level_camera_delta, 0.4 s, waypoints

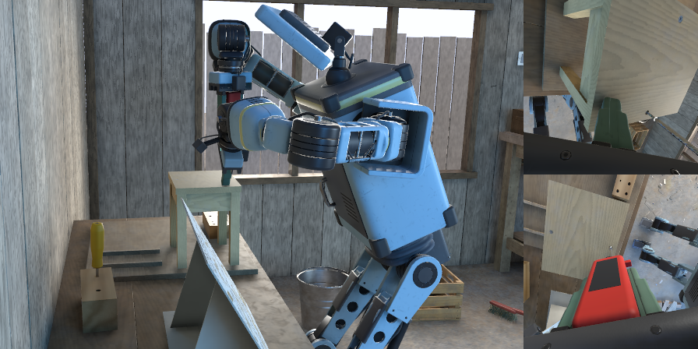R -80 209 1705, 0 100 1, 75 -1 66, 42. L -85 361 1618, -13 86 50, -18 -51 84, 0. Base. Camera 1405, 0 21 98, 100 -2 0

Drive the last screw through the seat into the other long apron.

R497516500500501500488 L500508499499500499501 B500500500
